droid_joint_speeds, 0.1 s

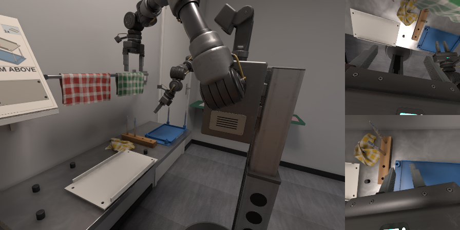R joints 107 36 -111 132 -66 -31 -11, 517 -195 199, 55 14 -82, 24 -97 0, 35. L joints 151 -8 -145 82 -29 68 -172, 526 45 461, 0 0 -100, 0 -100 0, 110. Torso joints 748. Base. Camera 10 768 487, 36 -89 -28, -92 -39 7

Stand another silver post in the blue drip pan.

[-0.20, -0.53, 0.06, -0.49, 0.01, -0.03, 0.08, 0.68, 0.00, 0.01, 0.00, 0.01, 0.00, -0.01, 0.00, 0.00, 0.002, 0.000, 0.000, 0.00]
